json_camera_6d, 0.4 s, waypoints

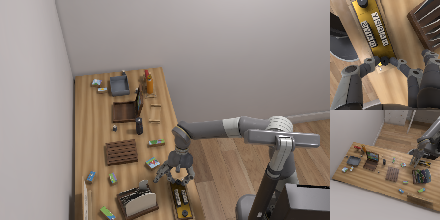R 63 336 1623, -6 86 50, -97 -17 17, 26, tips 0 -26 176, 30 104 172, 0 23 178, -30 104 172. Base. Camera 1433, 1 -71 -71
{"arm": {"position": [0.063, 0.336, 1.623], "rotation": [-0.231, 0.478, -0.848, -0.971, -0.169, 0.169], "gripper": 0.026, "thumb": [0.000, -0.026, 0.176], "index": [0.030, 0.104, 0.172], "middle": [0.000, 0.023, 0.178], "ring": [-0.030, 0.104, 0.172]}, "base": [0.000, 0.000, 0.000]}

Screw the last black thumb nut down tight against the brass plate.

{"arm": {"position": [0.063, 0.331, 1.618], "rotation": [-0.228, 0.505, -0.832, -0.972, -0.169, 0.164], "gripper": 0.029, "thumb": [0.000, -0.027, 0.176], "index": [0.030, 0.122, 0.159], "middle": [0.000, 0.024, 0.178], "ring": [-0.030, 0.123, 0.159]}, "base": [0.000, 0.000, 0.000]}
